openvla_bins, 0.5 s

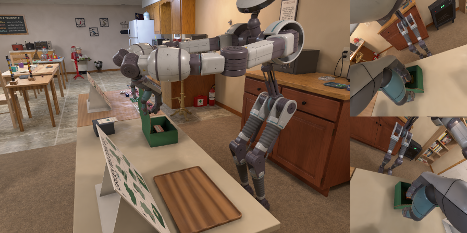R -220 -124 1414, -9 97 24, 98 13 -13, 36, tips 21 30 154, 29 86 154, 6 87 155. L -123 -28 1135, -13 93 35, -70 17 -70, 36, tips 22 -29 153, 29 -86 154, 6 -86 154. Base. Camera 586, -2 -94 -35

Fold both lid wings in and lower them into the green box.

130 145 132 128 129 130 53 128 133 128 128 125 128 128 124 129 129 144 137 128 126 129 60 128 125 128 128 131 128 128 132 128 128 128 128
